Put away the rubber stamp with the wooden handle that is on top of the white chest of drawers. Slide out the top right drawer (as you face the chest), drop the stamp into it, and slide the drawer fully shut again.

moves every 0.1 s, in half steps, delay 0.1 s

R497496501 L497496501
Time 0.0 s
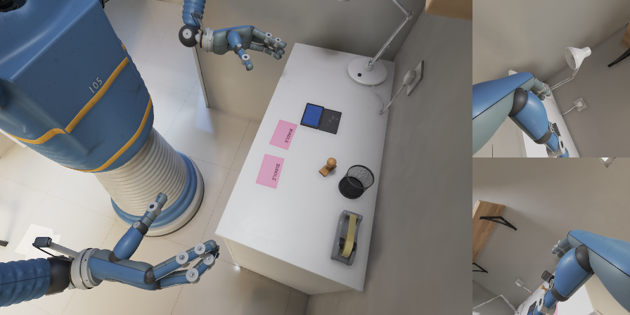C561 R459652291568508573573492432154t526483696i537667699m507668700r478668694e355557248 L518666454568512428429487431154t526517696i537333699m507332700r478331694e462588553

Ri499500500m500497500
Ri496500500m500469498r500484502
Ri493500499m501430477r500434490
Ri491500499m503414440r502406454
Rm503438433r504420417
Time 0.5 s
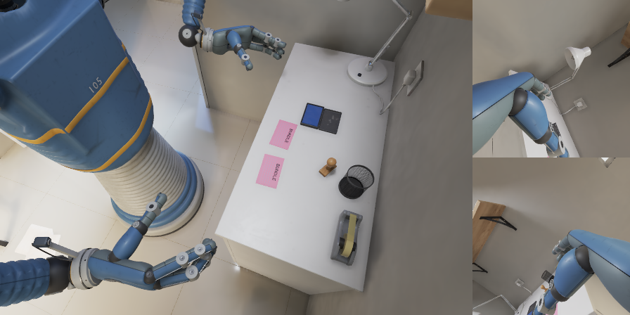C561 R459652291568508573573493432132t526483696i532666698m507614687r478623691e355557248 L518666454568512428429487431154t526517696i537333699m507332700r478331694e462587553

Rm503474452r504463426
Rm501494481
Rm500498490r500500488
Rm500500493
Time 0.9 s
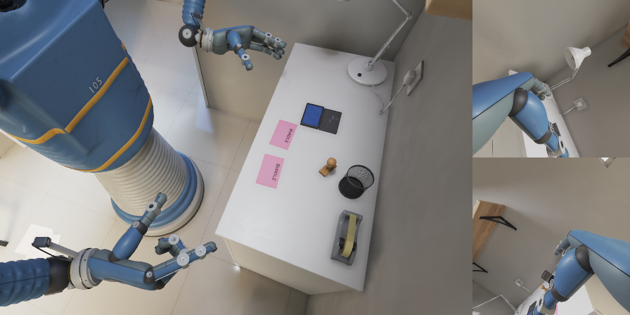C561 R459652291568508573573493432111t526482696i527667697m511570626r482564608e355557248 L518666454568512428429487431154t526517696i537333699m507332700r478331694e462587553

hold
hold
hold
Li499500500m500506500r500501500
Li496500500m500537495r500525502
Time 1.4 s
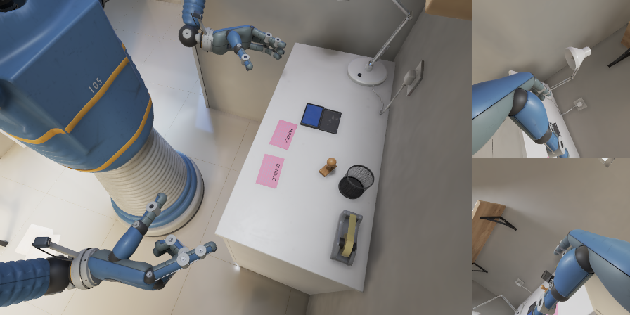C561 R459652291568508573573492432111t526482696i527667697m511570620r481564607e355557248 L518666454568512428429487431154t526517696i537333698m507333700r478332694e462587553

Li492500499m501580467r500568487
Li491500499m503582438r503597443
Lm503552433r504574417
Lm502519459r504532430
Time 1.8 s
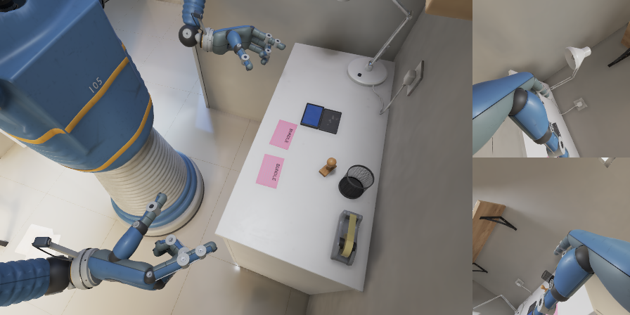C561 R459652291568508573573492432111t526482696i527667697m511570620r481564607e355557248 L518666454568512428429487431113t526517696i527333697m510424641r480432641e462587553

Lm501505486r501504467
Lm501503491r500499490
hold
Lr500500499
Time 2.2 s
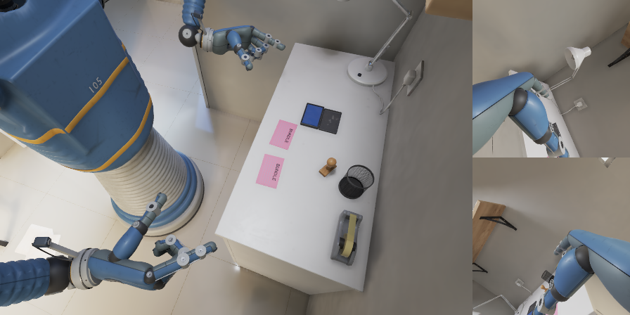C561 R459652291568508573573492432111t526482696i527667697m511570620r481564607e355557248 L518666454568513428429487431110t527518696i527333697m511430621r482435607e462587553

Lm500500499
R499498502t500504501i500488502 L500498500t500496501i500512502
R498504506494500498500t500511502i500481502 L505502492t500488502i500519502
R500510512491500496500i500483501 L513506480502502501500i500517501
R500520522480500494500t500514500i500487500 L523510465502502504500t500486500i500513500
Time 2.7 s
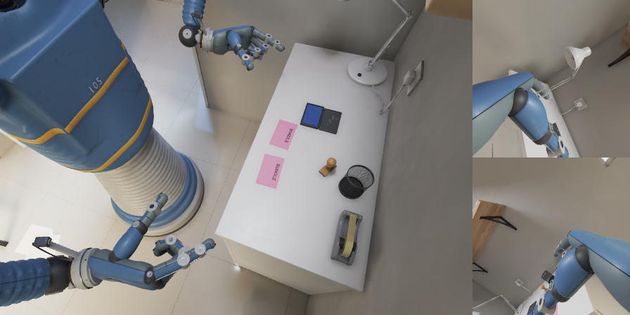C561 R459652291568509573573491433095t527490698i527651700m511570620r481564607e356558248 L519667453568512428429487431094t527510698i527349700m511430620r482436606e464588551

R504530531472498491500t500511500i500487500 L531512456504502505500t500489500i500513500
R504540541464498489500t500510499i500487500 L534512448506502506500t500490499i500513500
R504546545462498489500t500512500i500487500 L534514448506504506500t500488500i500513500
R501548549460498488500t500512500i500487500 L534512448504504508500t500488500i500513500
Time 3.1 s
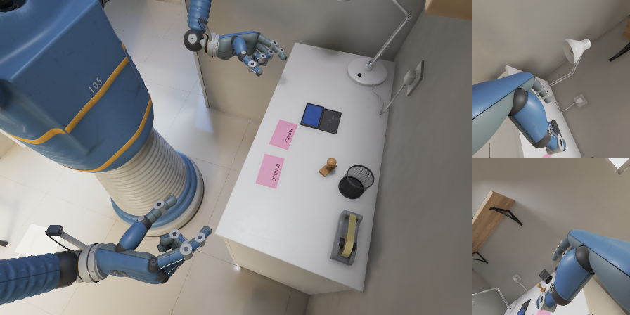C561 R460659297568518571573474436073t527504698i527635700m511570620r481564607e363564248 L525670445567516427428486431072t527495698i527365700m511430620r482436606e471586541

R502546552458498487500t500512500i500488495 L533512450504504508500t500488500i500512500
R502548552457498486500t499511500i501488488 L531512449506504509500t500489500i500511500
R504550553457498489500t499511500i503488480 L532510447507504507500t500489500i500504500
R504550553457498489500t500511497i501496491 L532510447507504507500t500489500i500504500
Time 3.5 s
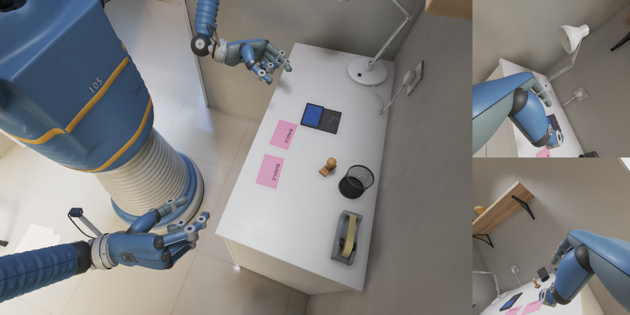C561 R461669306570531564570452447049t526519698i528617691m511570620r481564607e373572249 L532673435564521426427485433050t527481698i527380700m511430620r482436606e476584532

R504550553457496489500t502510492i502497491 L532508447507504507500t500490500
R504550553457496489500t503510485 L531508446506504509500t500501500
R504550553458496487500t502510481i501498496 L531508446506504509500t500498500i500507500m500500497r500500497
R504550553458498487500t500508494i500498499m500500499 L529506445506504509500i499500500m499500500r500499500
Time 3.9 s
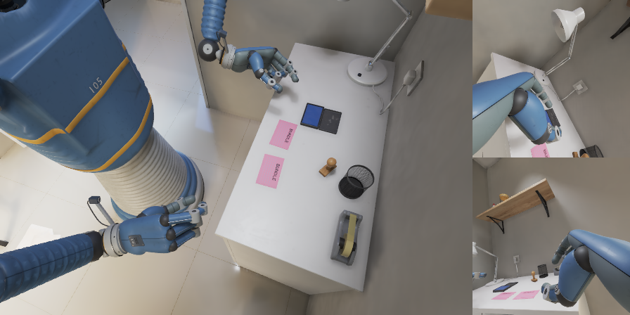C561 R462680315572542555566434464032t529533687i530612678m511570620r481564606e384581253 L538676425561526425427484434041t527473698i527382700m511430620r482436606e480582523

R504552553457498489500t499501505i501496499m500499496r500501497 L529506445507504507500t500492499i500504499m500500499r500500499
R504552553457498489500t500498504i499500500m500499500r500501500 L529504445507504507500t500496500i500497500m500500502r500500502
R504552553457498489500t501501492i500501500m500500501r500500501 L527504444506504509500
R505552554457496489500t501501491 L527502444506504509500i499497501
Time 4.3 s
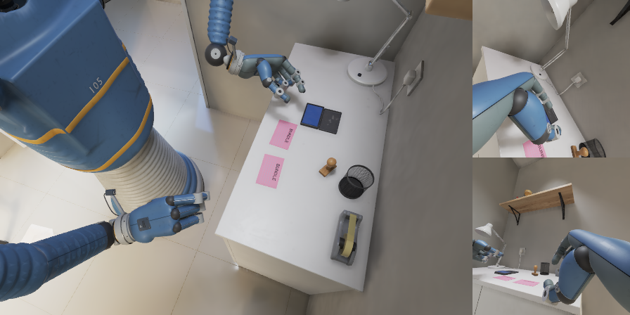C561 R464690324576549542560421484028t529536685i530610678m511569619r481565605e395590259 L544678415558532425426483435035t527468698i527384699m511430619r482435606e482579514

R506552552457496489500t501501493 L527502441506504509500
R509554552457498489500t500500498 L526502443508504510500i499500500
R506556552457498489500 L527502441508504510500
R506556552457498489500 L525500440509506508500
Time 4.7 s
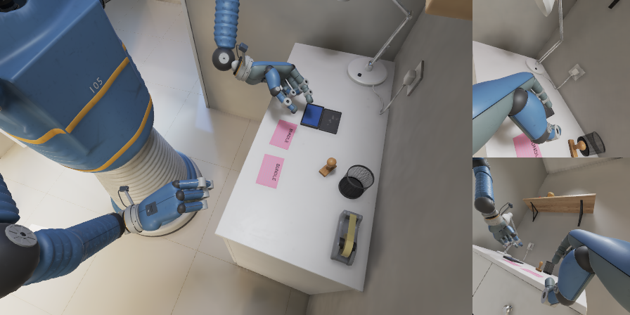C561 R466701332580553529553416508027t530538676i531611678m511570620r481564607e406599267 L549680404554538425425481437036t527468698i527382700m511430620r482435607e484576505

R509556552457498489500 L524500442509506508500
R509556552457498489500e543552552 L522498440508506510500
R512556551457498489500e522558531 L522498440508504510500
R511556548457498489500e520558532 L521498439508504510500
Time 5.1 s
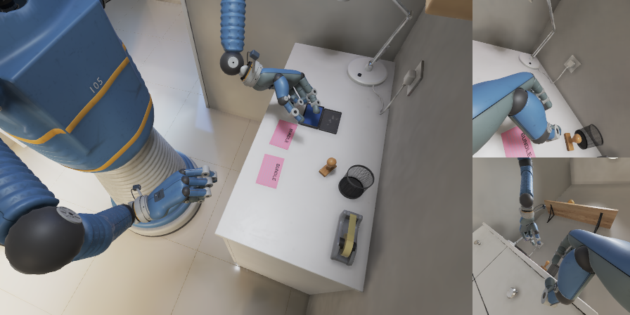C561 R468710340583553516547417529027t529538676i531611678m511570620r481564607e412607275 L553681394549543425424479438036t527468698i527382700m511430620r482435607e485573497

R513558547457498489500e526554544 L521498439508504510500
R514560548457496489500 L520496437508506510500
R516560549457496489500 L522498438510506511500
R519560548457498489500 L521502439510506511500
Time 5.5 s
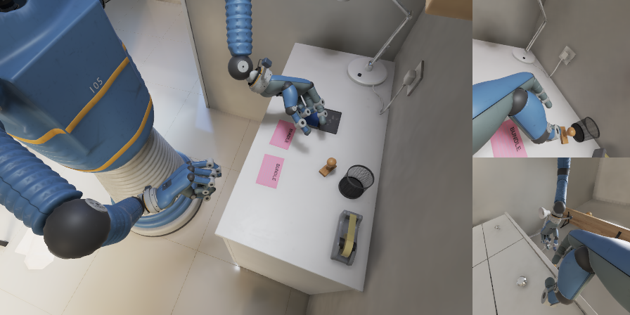C561 R471723349588547502539425554027t529538676i531611678m511570620r481564607e419620286 L558682381543550425424477440036t527468698i526382700m511430620r482435607e485569485

R519560544459498490500 L518506443508506510500
R519556541461498491500 L515510452507504507500
R517548535465498491500 L511512464507502504500
R513536528473500494500 L506508480
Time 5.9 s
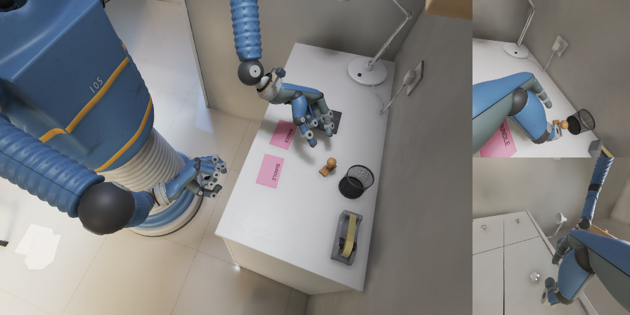C561 R475733356591540492533437571027t529538676i531611678m511570620r481564607e423627296 L561683371538556426423474442036t527468698i526382700m511430620r482435607e485567477

R507524519482500498500 L502502494502500501500
R502510508
hold
hold
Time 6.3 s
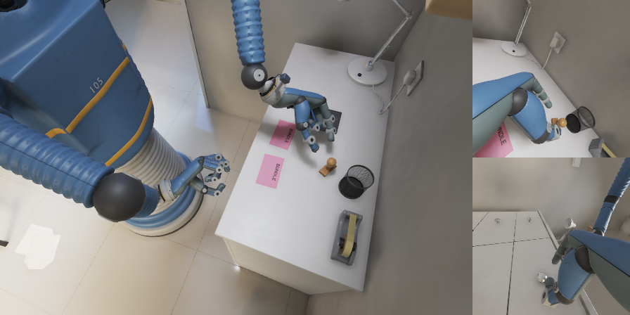C561 R477738360593535487531447579027t529538676i531611678m511570620r481564607e425632303 L562685369537558427423474441036t527468698i526382700m511430620r482435607e485568473

hold
hold
hold
L496494499
R496496499 L494492501
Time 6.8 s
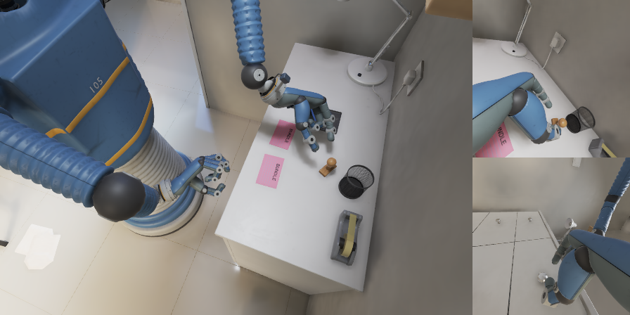C561 R477738360592536487531447579027t529538676i531611678m511570620r481564607e425631303 L562685369537558427423474441036t527468698i526382700m511430620r482435607e485568473

hold
hold
R498496499
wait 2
R510502499
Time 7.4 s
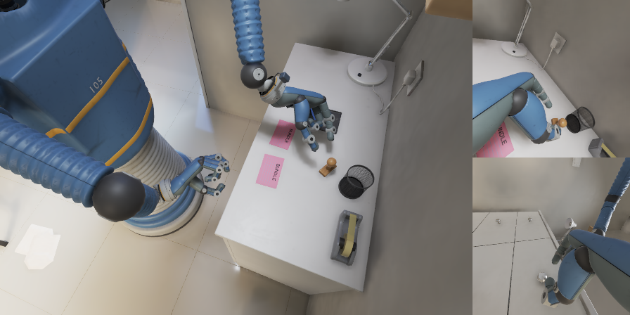C561 R477738359592536487532447579027t529538676i531611678m511570620r481564607e425631302 L562685369537558427423474441036t527468698i526382700m511430620r482435607e484567474

R525506498
R544512495
R558516492
R565518492
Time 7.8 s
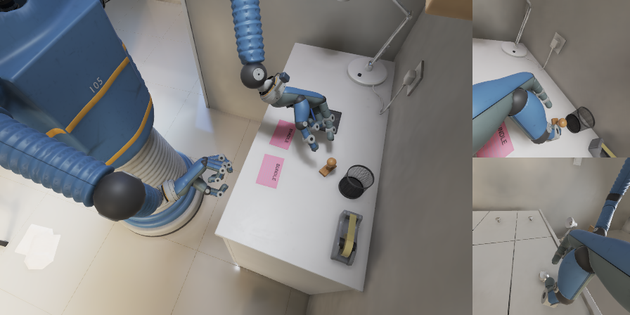C561 R483740359593536487531447578027t529538676i531611678m511570620r481564607e425632304 L562685369537558427423474441036t527468698i526382700m511430620r482435607e484567474

R564518494499498502500t500503500i500496500
R552514494t500504500i500495500
R539510495
R521504497t500505500i501495500
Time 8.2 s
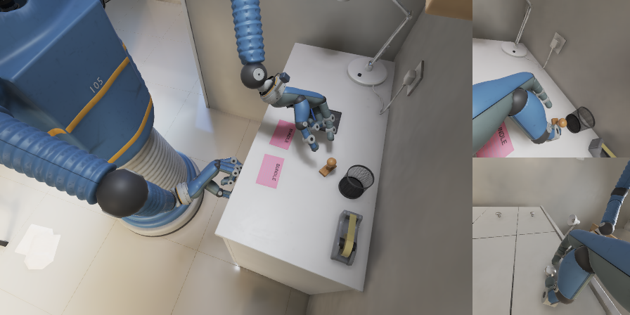C561 R494744358593536488531447579022t530541676i531608678m511570620r481564607e426632306 L562685369537558427423474441036t527468698i526382700m511430620r482435607e484567474

Rt500506500i501495500
hold
Rt499499500i500495500
Ri500495500
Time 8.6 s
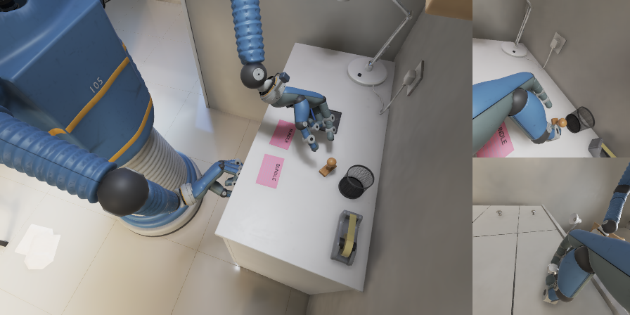C561 R496745357592536488531447579016t530545676i532603678m511570620r481564607e426633306 L562684369537558427423474441036t527468698i526382700m511430620r482435607e484567474

hold
Rt500503499i500498499m500500499r500500499
R499496497t501512497i502492496m500500495r500501496
Rt502519495i503486493m500499495r500500495
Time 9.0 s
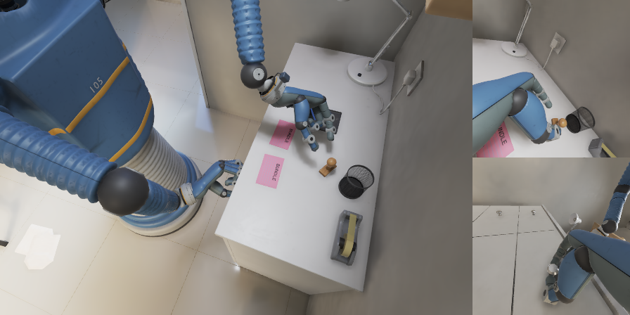C561 R496744358592536488531447579014t530545675i532599678m511570618r481565605e426632306 L562685369537558427423474441036t527468698i526382700m511430620r482435607e484567474

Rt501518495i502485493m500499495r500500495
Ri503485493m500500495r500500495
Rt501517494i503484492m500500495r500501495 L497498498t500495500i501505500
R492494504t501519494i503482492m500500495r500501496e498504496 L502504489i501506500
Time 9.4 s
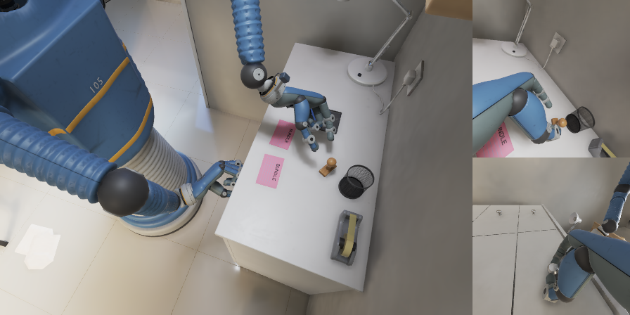C561 R496745357592536487532447579011t531547675i532599678m511570611r481565598e426633306 L562685369537558427423474441035t527467698i527383700m511430620r482435607e484567474

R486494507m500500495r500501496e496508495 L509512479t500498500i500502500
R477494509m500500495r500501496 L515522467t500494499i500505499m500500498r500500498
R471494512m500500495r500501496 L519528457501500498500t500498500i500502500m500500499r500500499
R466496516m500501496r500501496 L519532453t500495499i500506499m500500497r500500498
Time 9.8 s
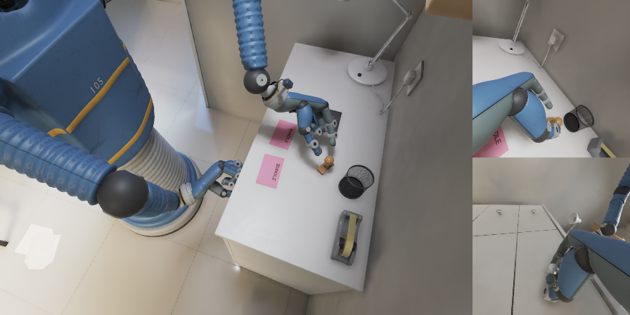C561 R495744357592536487532447579012t530547676i532599679m511570605r481567593e425633305 L565689364536558427423474441026t527461697i528388699m511430618r482435605e485571468

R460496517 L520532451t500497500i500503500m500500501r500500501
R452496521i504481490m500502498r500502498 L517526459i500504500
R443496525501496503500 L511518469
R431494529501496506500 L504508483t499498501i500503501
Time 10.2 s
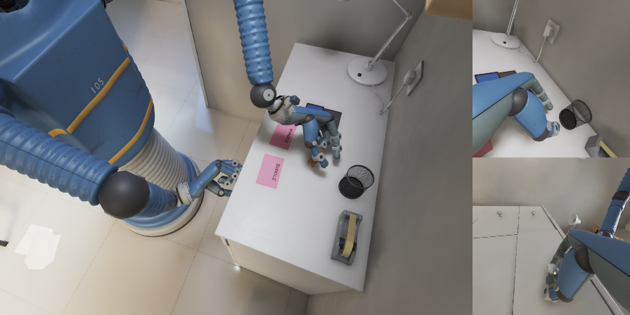C561 R491744359592536487531447579013t530547677i532599679m511572602r481569590e425634305 L569695356536558427423475442021t527458697i528391700m511431619r482435606e486578460

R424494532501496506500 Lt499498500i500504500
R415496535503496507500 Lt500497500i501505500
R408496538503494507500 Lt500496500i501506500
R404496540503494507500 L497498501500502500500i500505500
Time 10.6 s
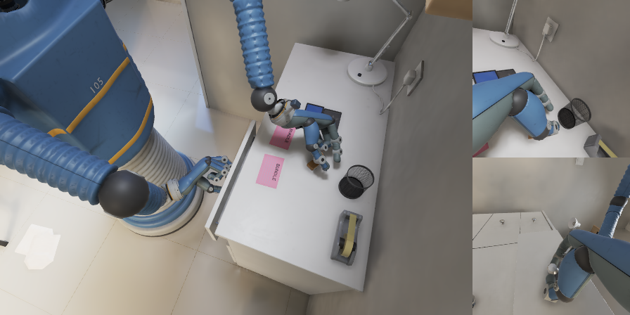C561 R480744363592539489532447579013t530547677i532599679m511572602r481569590e425634306 L570695355537558427423475441017t526456698i528396700m511430619r482435606e486579459

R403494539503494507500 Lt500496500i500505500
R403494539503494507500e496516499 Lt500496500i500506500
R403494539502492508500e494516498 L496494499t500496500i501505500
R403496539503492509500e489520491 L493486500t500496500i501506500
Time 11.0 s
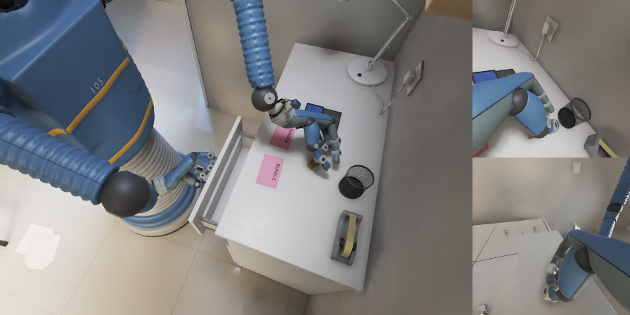C561 R465745370590542492531447579013t530547676i532599679m511572602r481569590e425637306 L569696355536558427422475442009t527451698i529402700m511430619r482435606e486579459

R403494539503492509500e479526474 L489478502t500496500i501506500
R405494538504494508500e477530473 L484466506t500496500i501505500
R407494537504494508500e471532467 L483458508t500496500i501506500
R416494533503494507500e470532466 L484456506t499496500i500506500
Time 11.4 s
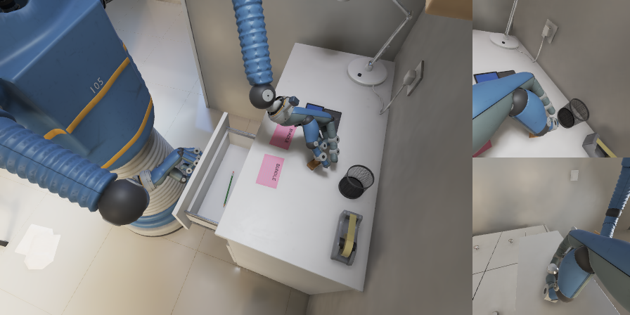C561 R449745376588547495532447579013t530547676i532599679m511572602r481569590e420644302 L567691356536558427422475442000t527446698i530410700m511430619r482435606e485575461

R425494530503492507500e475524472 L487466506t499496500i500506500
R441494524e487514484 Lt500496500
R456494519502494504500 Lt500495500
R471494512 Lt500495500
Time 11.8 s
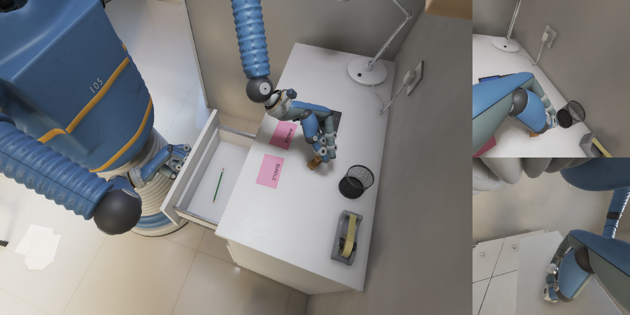C561 R440745380587549497532447579013t530547676i532599679m511572602r481569590e417648299 L566687356536558427423475442000t526441698i530415701m511430619r482435606e484571462

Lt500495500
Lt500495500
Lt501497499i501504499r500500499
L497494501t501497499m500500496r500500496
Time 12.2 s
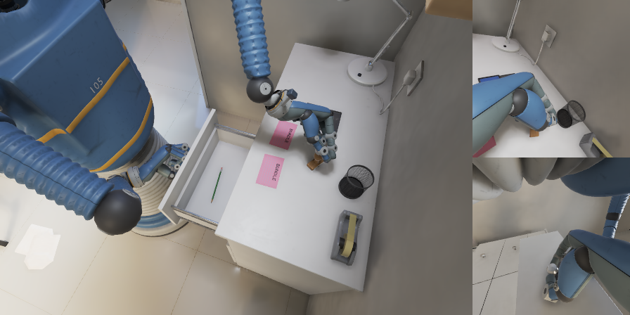C561 R439745380587549498531447579013t530547676i532599679m511572602r481569590e417649299 L566687356536558427422475442000t526437698i530414701m511430619r482435606e484571462

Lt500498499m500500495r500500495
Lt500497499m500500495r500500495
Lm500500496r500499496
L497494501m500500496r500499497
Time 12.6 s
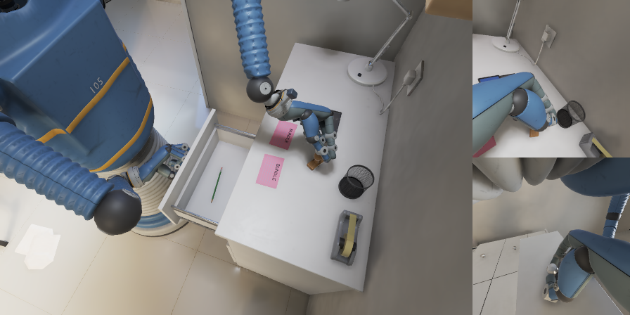C561 R439745380587549498531447579013t530547676i532599679m511572602r481569590e417649299 L566687356536558427422475442000t527438698i531416701m511430613r482435600e484571462

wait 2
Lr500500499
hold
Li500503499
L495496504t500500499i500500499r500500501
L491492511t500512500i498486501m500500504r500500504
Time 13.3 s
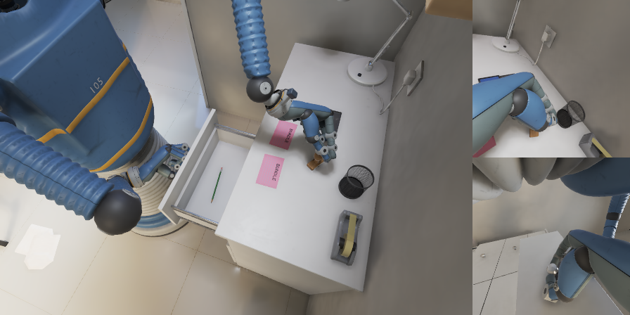C561 R439745380587549498531447579013t530547676i532599679m511572602r481569590e417649299 L566686356536558427422475442000t527438698i531416700m511430611r482434598e484571462

L485488519t501520500i497473500m500500508r500501507
L481486521t500527500i497470499m500500508r500501507
L481488521i498481499m500500504
L481490521i498491500m500500502r500500502
